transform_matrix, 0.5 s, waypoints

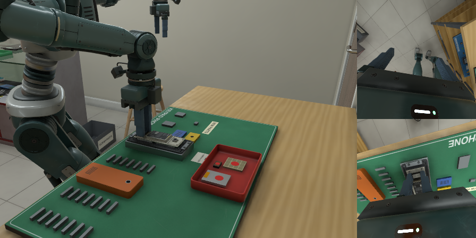R 213 -420 55, 0 0 -100, 70 71 0, 21. L 453 242 196, 0 0 -100, 0 -100 0, 110. Base. Camera 65 -1098 383, 31 86 -40, 94 -33 1
right matrix: -0.714 0.700 0.003 0.213 0.700 0.714 0.001 -0.420 -0.001 0.003 -1.000 0.055; gripper: 0.021
left matrix: 1.000 0.002 0.000 0.453 0.002 -1.000 -0.001 0.242 0.000 0.001 -1.000 0.196; gripper: 0.110
base: 0.000 0.000 0.000

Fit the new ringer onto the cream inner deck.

right matrix: -0.714 0.701 -0.005 0.213 0.701 0.714 0.004 -0.421 0.006 -0.001 -1.000 0.054; gripper: 0.036
